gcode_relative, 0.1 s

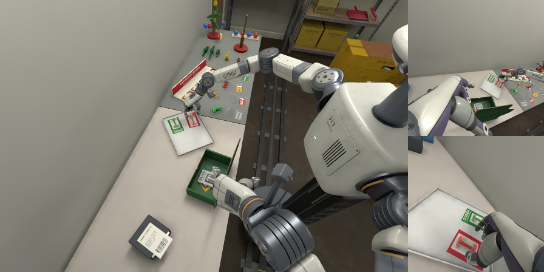R 583 -438 69, -5 13 -99, 95 30 0, 34, tips 15 13 124, 15 80 125, 7 43 74, -10 40 66, -21 39 59. L 443 109 430, -30 -66 -69, -94 32 10, 72, tips 15 12 123, 15 -106 124, 6 -43 74, -10 -40 66, -22 -39 60. Base. Camera 538 325 909, -2 -59 -81, -100 1 2

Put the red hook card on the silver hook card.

T1 G91 G1 X-0.4 Y-0.1 Z-4.6 A0.0 B0.0 C0.0 S33.8
T2 G91 G1 X0.0 Y0.0 Z0.0 A0.0 B0.0 C0.0 S71.4
